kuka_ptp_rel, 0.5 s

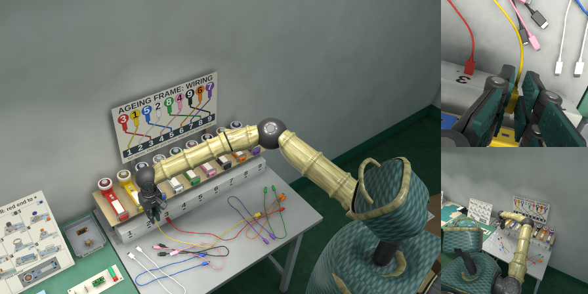R joints 105 2 62 70 114 71 -109, 842 164 155, 1 -1 -100, 21 98 -1, 12. Torso joints 667. Camera -10 711 1464, 49 -54 -68, -73 -69 2

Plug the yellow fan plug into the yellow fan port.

PTP_REL {A1 -1.08, A2 -0.49, A3 -0.21, A4 -2.11, A5 -0.15, A6 0.00, A7 -1.33}
GRIP(0.5)
SET_torso({t1 1.6})
